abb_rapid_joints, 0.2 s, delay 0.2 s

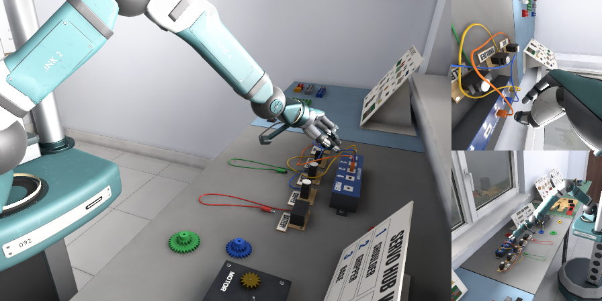R joints -55 40 95 -20 -57, 494 577 112, 75 18 -64, -12 98 13, 10, tips 15 29 124, 15 64 125, 6 44 75. Torso joints 491. Base. Camera 636 -205 452, -46 77 -44, 86 52 1
MoveAbsJ [-54.6,40.5,94.9,-19.9,-56.9], vmax, fine, tool0;
g_MoveTo 9.9;
Set_thumb [15.1,29.0,124.4];
Set_index [15.2,64.0,125.5];
Set_middle [6.2,43.9,75.1];
Set_torso [491.5];
Set_base [0.0,0.0,0.0];

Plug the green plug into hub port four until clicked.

MoveAbsJ [-61.3,30.6,106.6,-12.0,-53.7], vmax, fine, tool0;
g_MoveTo 10.3;
Set_thumb [14.6,28.4,124.5];
Set_index [14.6,64.4,125.5];
Set_middle [6.2,43.7,74.7];
